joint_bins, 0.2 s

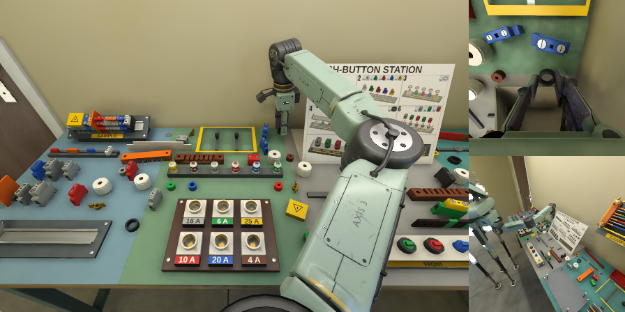R joints 22 102 -87 66 -88 101 -68, 854 100 53, 5 -12 -99, 93 37 0, 30. Torso joints 570. Base. Camera 233 31 484, 67 27 -69, 38 -93 0

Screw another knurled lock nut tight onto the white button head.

125 139 134 122 135 139 126 44 128 128 128 128
